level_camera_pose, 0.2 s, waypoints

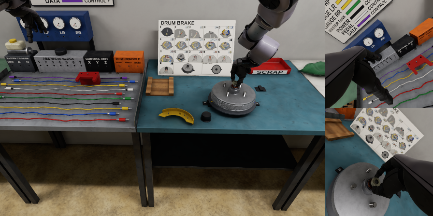R 321 508 817, 1 100 0, -16 0 99, 10, tips 15 28 125, 22 64 127, 5 44 74, -11 40 66, -27 38 59. L -544 334 927, 0 100 0, -1 0 -100, 96, tips 15 12 123, 26 -105 124, 5 -106 125, -16 -106 122, -40 -102 103. Base. Camera 635, -1 63 78, 100 1 0
R580627454501600500484500599010t500500500i500500500m500500500r500500500l500500500 L364584482500600500499500400096t500500500i500500500m500500500r500500500l500500500 B500500500

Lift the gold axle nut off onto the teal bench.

R580627454500600500459500591000t501511496i499487494m500500498r500500498l500500498
